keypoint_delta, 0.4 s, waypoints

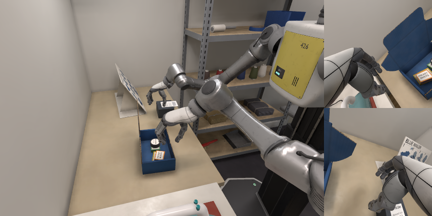R -33 528 936, 0 100 0, -93 0 37, 70, tips 12 8 134, 25 94 136, 7 94 135, -11 94 132. L 30 435 512, -12 99 0, 99 12 -2, 33, tips 15 -26 134, 24 -75 136, 7 -75 135, -12 -76 131. Base. Camera 700, 0 51 86, 100 0 0

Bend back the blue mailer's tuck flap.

R501500500502500497495499502t500500500i500499500m500500500r500500500 L473445575481503500475491482t499500500i500500500m500500500r500500500 B500500500
